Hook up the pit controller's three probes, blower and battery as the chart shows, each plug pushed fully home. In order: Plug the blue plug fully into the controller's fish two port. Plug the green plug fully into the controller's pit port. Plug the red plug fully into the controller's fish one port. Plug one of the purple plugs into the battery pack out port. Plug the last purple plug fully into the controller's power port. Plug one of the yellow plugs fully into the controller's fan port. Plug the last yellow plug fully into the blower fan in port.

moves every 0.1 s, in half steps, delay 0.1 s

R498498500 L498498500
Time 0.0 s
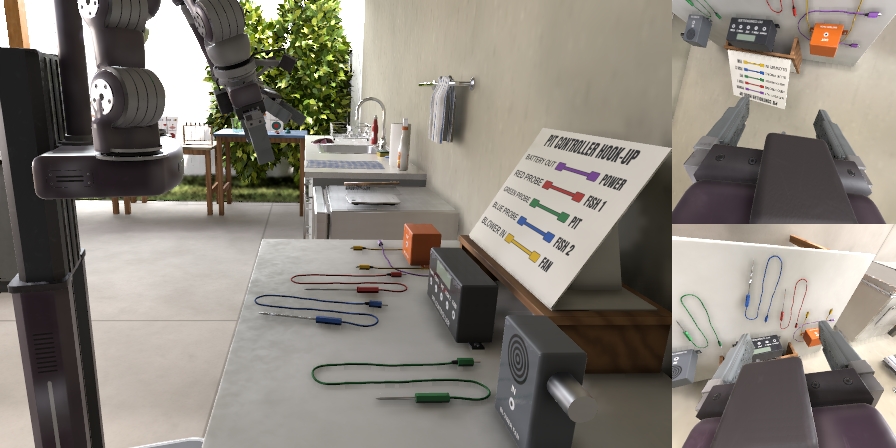C516 R465529478520591536465472590094e410429482 L475519571582549470528511595094e391433580

B502496497
B507486488
B514473477
B520461468
R513506487 L513502487 B523452461
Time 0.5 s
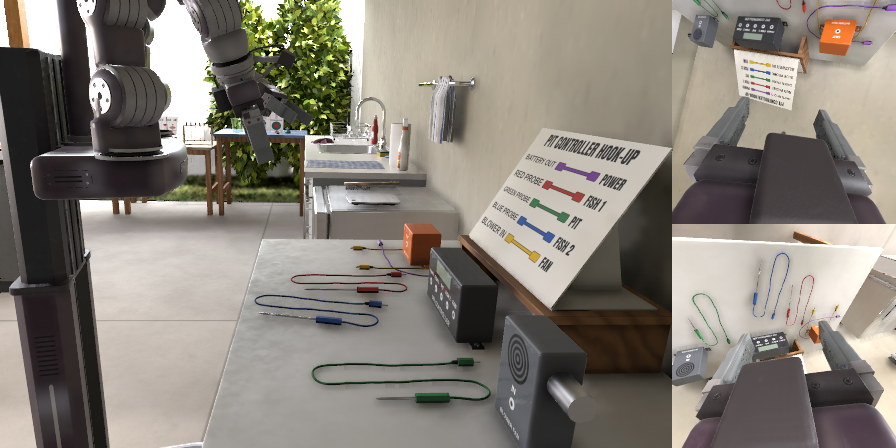C516 R469528465523591534471473592094e416429471 L485519557580549465534512593094e402433570

B525448457
B525448458
B523453461
B518462468
B512474478
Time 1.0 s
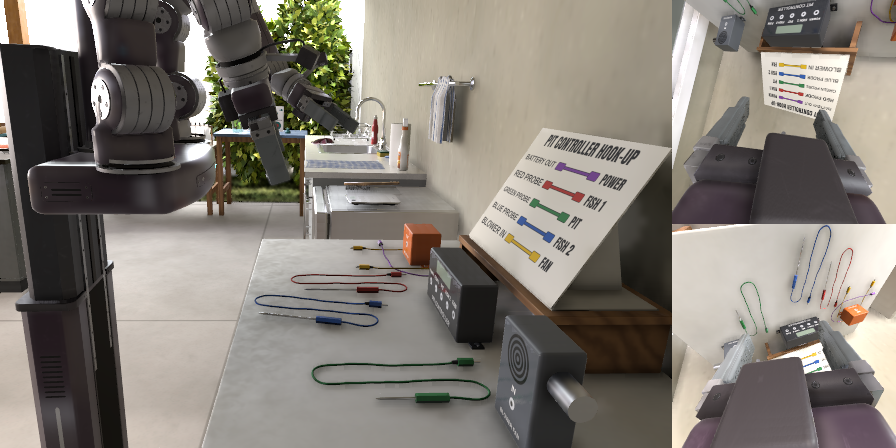C516 R479529428527591531484472595094e425429445 L508519517573550454548511587094e427433544

B506487489
hold
hold
hold
hold
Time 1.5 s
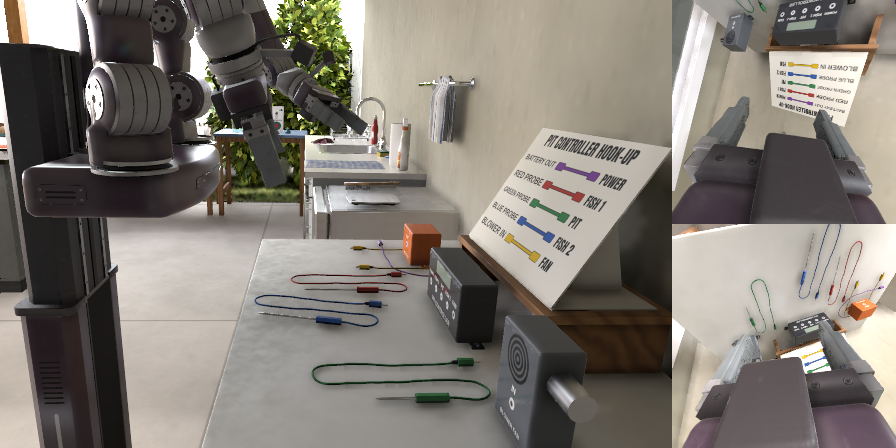C516 R479529426528591530486473595094e426429441 L509519514573549452549512586094e430433541

hold
hold
hold
hold
hold
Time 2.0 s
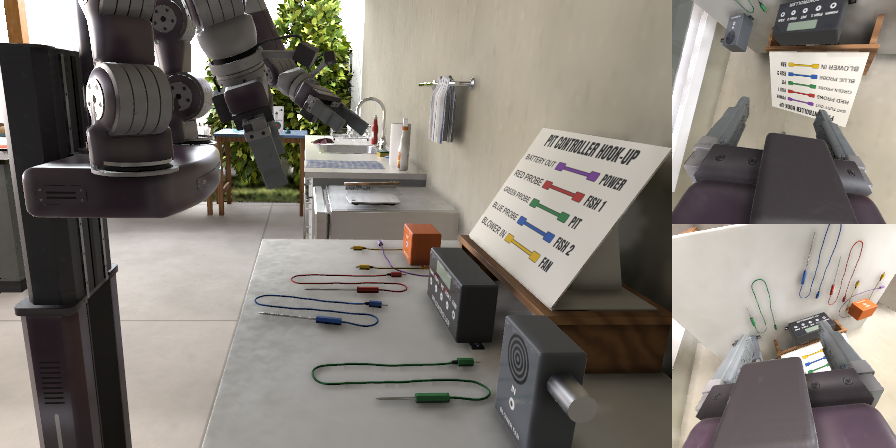C516 R479529425528591530486472595094e426429441 L510519513573549452549511586094e430433541

R498506501e500508500 L498506501e500508500
R500520500e500522500 L500520500e500522500
R500536500e502536499 L500536500e502536499
R500548500e505542496 L500548500e506544499
R498552501e506544495 L498552501e509546500
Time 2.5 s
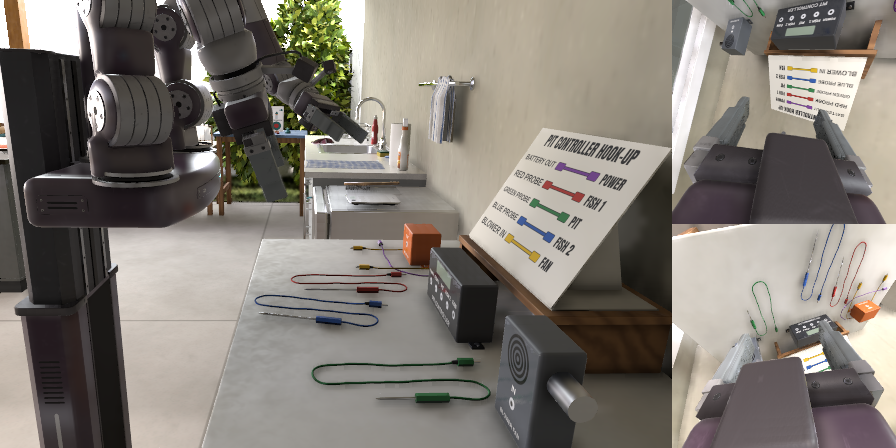C516 R479537425528591530486473595094e427435440 L510527513573549452549511586094e431440541

R499544503e502544499 L498546501e504544500
R499540503e498542501 L499542503e500542500
R498540501e500542500 L498540501e498542501
R500534500e497542503 L498534501e494540501
R500520500e493534508 L500520500e487528500
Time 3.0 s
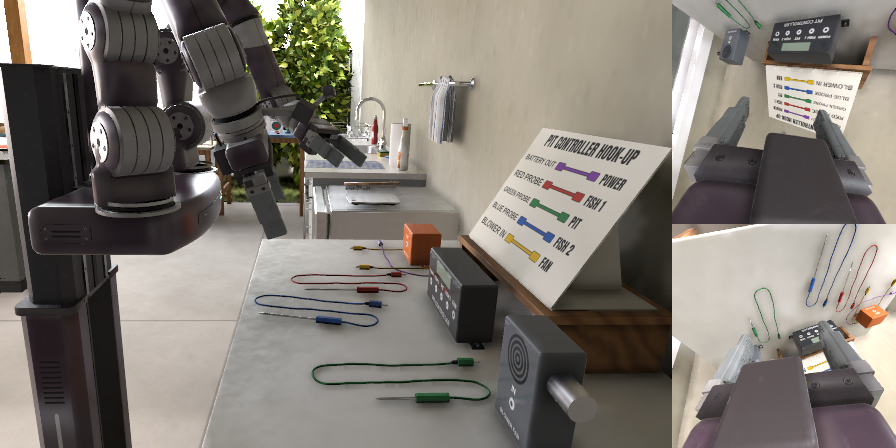C516 R479548425528591530486473595094e427447440 L510538513573549452549511586094e431452541

hold
R498498501 L498498501
hold
hold
hold
L501500502
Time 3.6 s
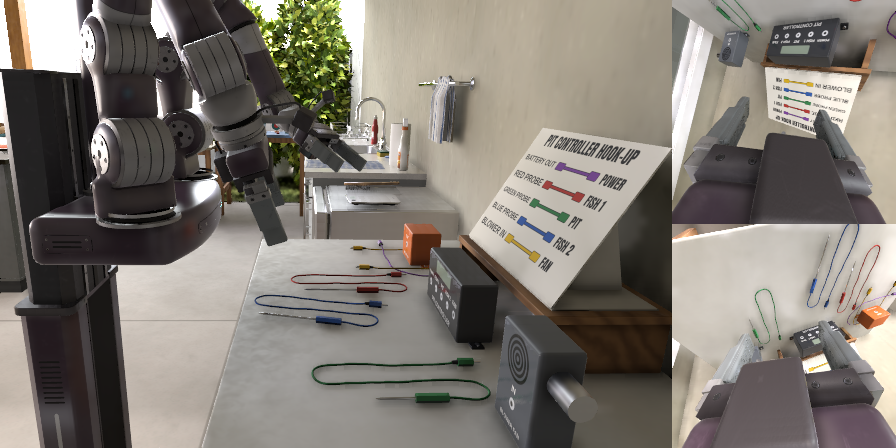C516 R479549425528591530486473595094e426449441 L510539513573549452549511586094e430453541

L504502509495494504500
L509506520490482511500
L518510534482470519500
L523514546474460525500
L527518560468448530500
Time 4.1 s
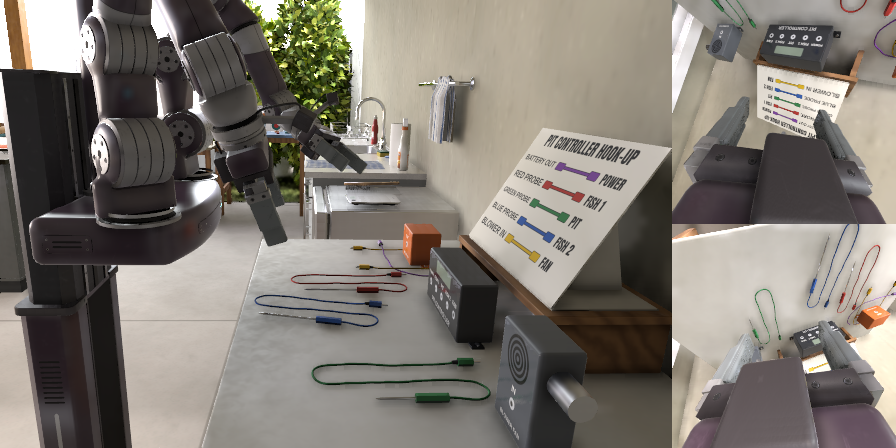C516 R479549425528591530486473595094e426449441 L513541518575552459533525591094e432453541

L529524573460434534500
L529526583453422537500
L524530595445414538500
L517534600440404536500
L510536603436394534500
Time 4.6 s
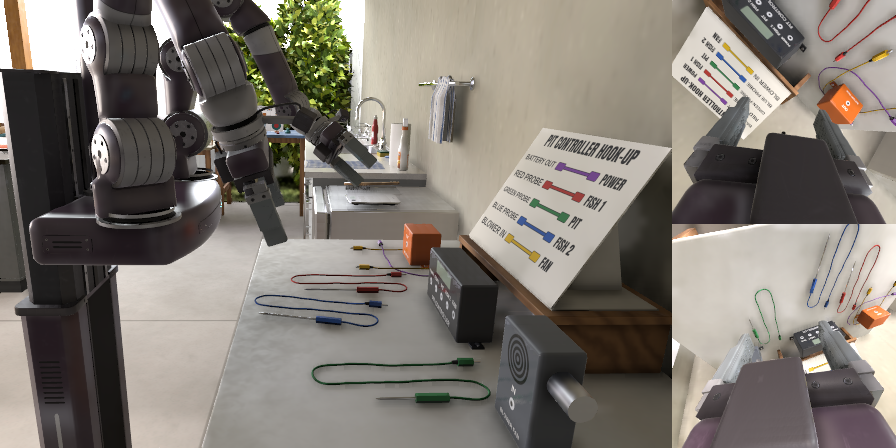C516 R479549425528591530486472595094e426449441 L520548540575564483461563567094e439454544

L501538603435388530500
L492538598434384528500
L483538593434380524500
L478536587438380518500
L473532576443384515500
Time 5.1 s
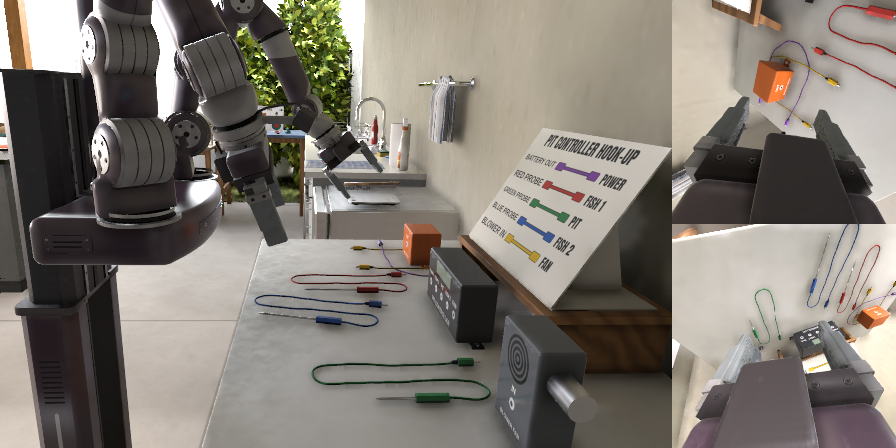C516 R479549425528591530486472595094e426449441 L518559565559580510430556456094e447457550

L469530567447386513500
L469528556451394509500
L468526550458402508500
L470520540466414507500
L476516529472426506500
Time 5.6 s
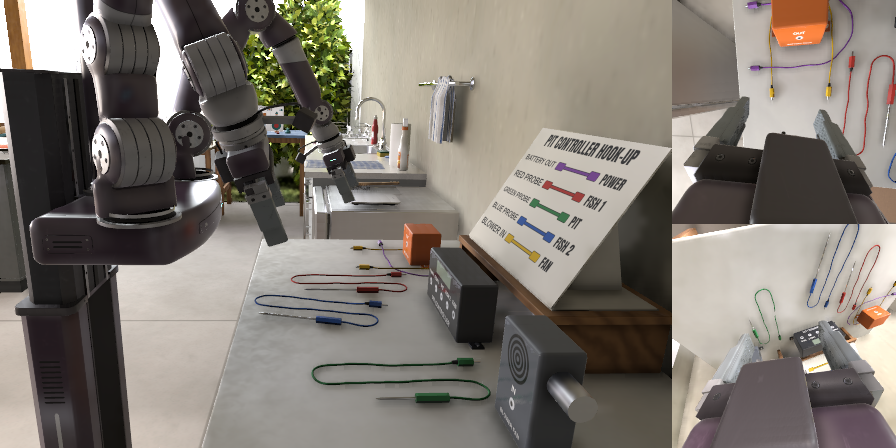C516 R479549425528591530486473595094e426449441 L511568580537592516505515401094e451460556

L481514520478440506500
L483510512484458503500
L490504507490474502500
L495500502496488502500
hold
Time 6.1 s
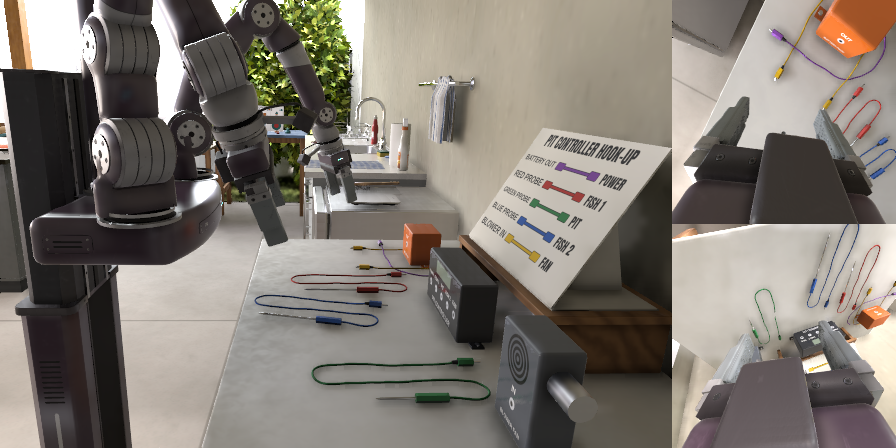C516 R479549425528591530486473595094e426449441 L507571584527595514546500411094e452461558

hold
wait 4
L497498499
hold
hold
R498500501500498500460 L498498501
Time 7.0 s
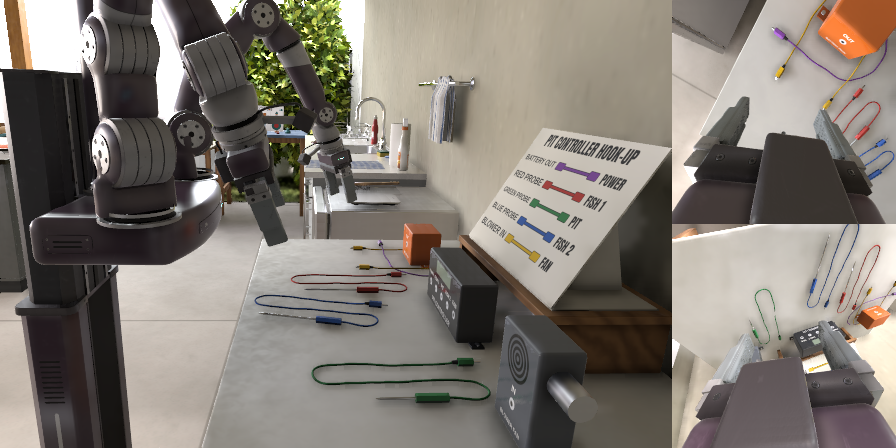C516 R479549425528591530486473595094e426449441 L507571584527595514546500411094e452461558

R503506512499488503460
R506512523495474504460
R512520536494460507476
R516526545493450508500
R520530553491442509500
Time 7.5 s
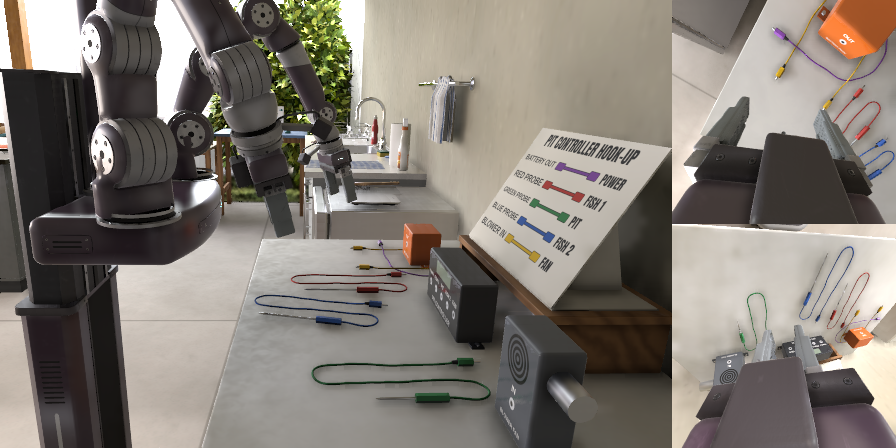C516 R482554432514594532461475589029e433450439 L507571584527595514546500411094e452461558

R521532556488436508500
R524534557487434506500
R524534557489434505500
R524532557488434503500
R526532556485434500500
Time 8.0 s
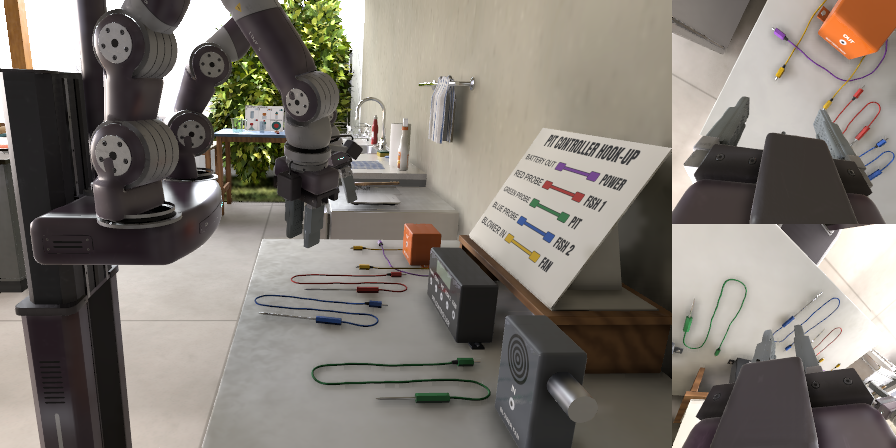C516 R489563447490597521418480553029e449454442 L507571584527595514546500411094e452461558

R525534555486434498500
R528534556486434498500
R529534555485434496500
R531534554487434495500
R532534556488434492500
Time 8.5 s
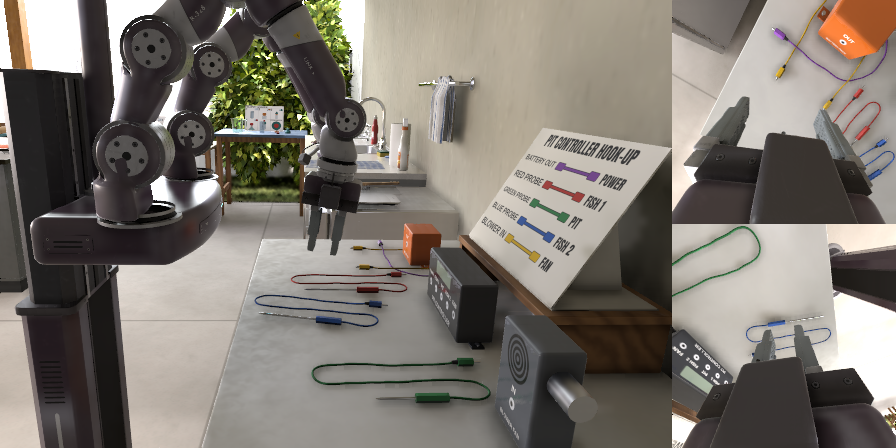C516 R497573462486599498401486497029e462461455 L507571584527595514546500411094e452461558

R532532556489434490500
R532532556490434487500
R535534557490434487500
R537534558492434486500
R538534559493434485500
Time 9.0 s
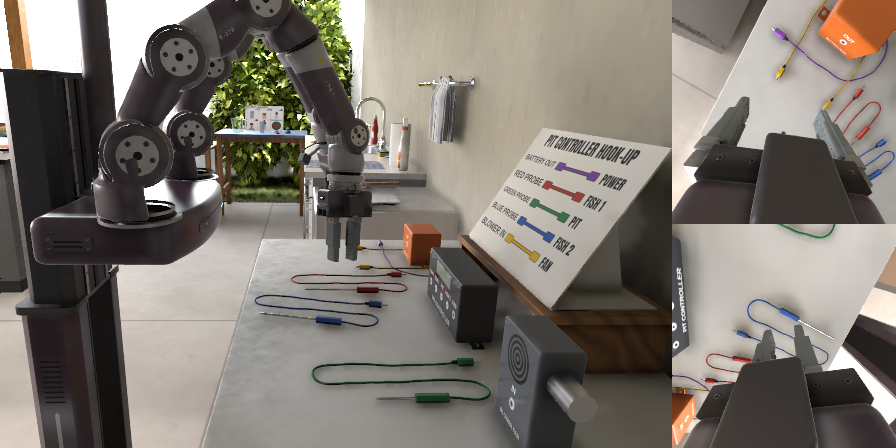C516 R506582478502599483420492441029e467469469 L507571584527595514546500411094e452461558

R536532560497434484500
R536530559499436483500
R533528553499442483500
R528524547500450487500
R523520540501458488500
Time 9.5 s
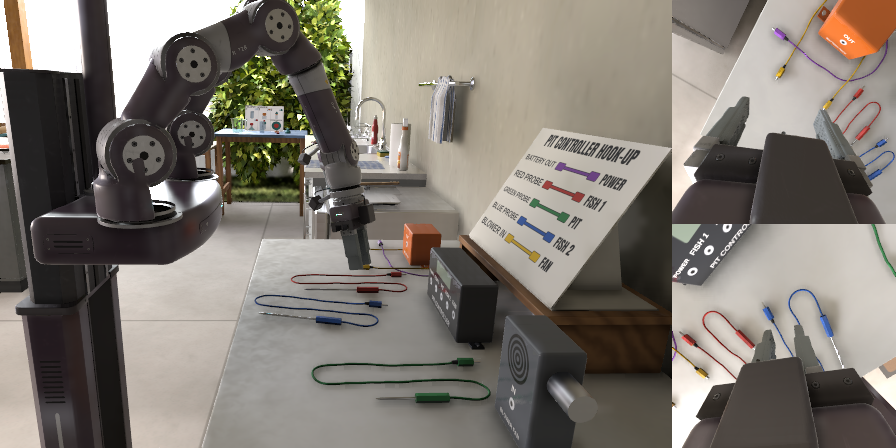C516 R515591493523596488463497407029e469477479 L507571584527595514546500411094e452461558

R519514533502466490500
R513510523501476493500
R509506516502484495500
R503502507503490497500
hold
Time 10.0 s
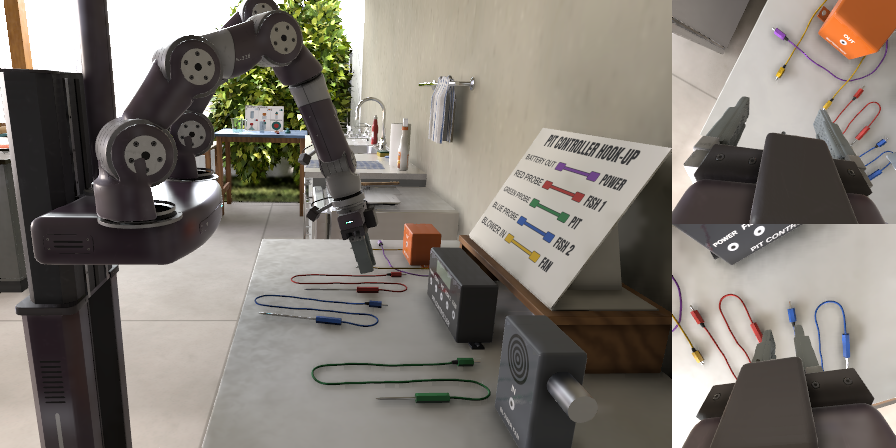C516 R519594500531595495483500401029e470480481 L507571584527595514546500411094e452461558

hold
hold
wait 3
R498498495
hold
hold
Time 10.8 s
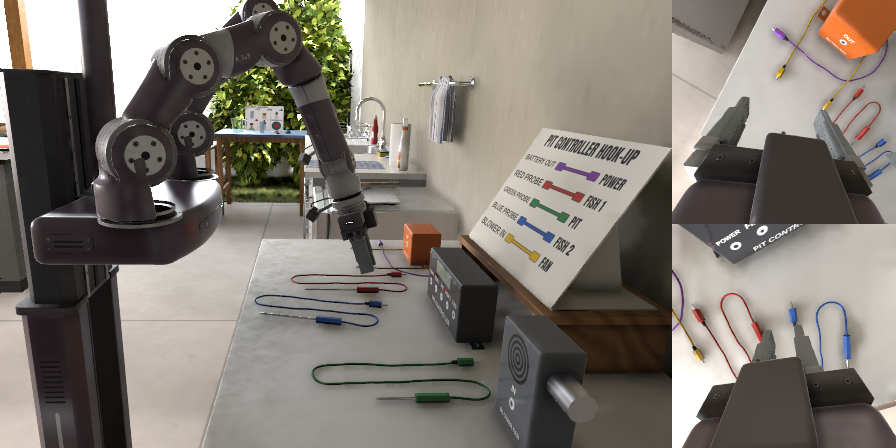C516 R519593499531595495484500401029e470480481 L507571584527595514546500411094e452461558

hold
R501514493
R505530487
R507542481500502500500
R509544481
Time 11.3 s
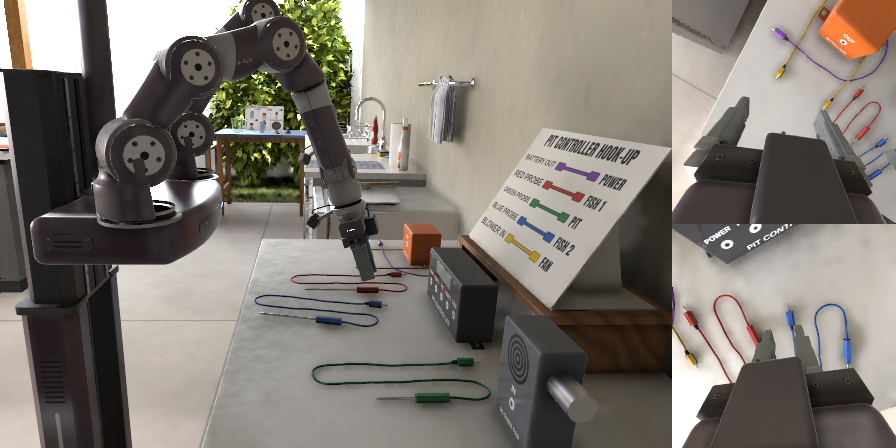C516 R520599497531595495483500401029e473484481 L507571584527595514546500411094e452461558

R510540482
R508532488
R504526489
R501522493
R501520497
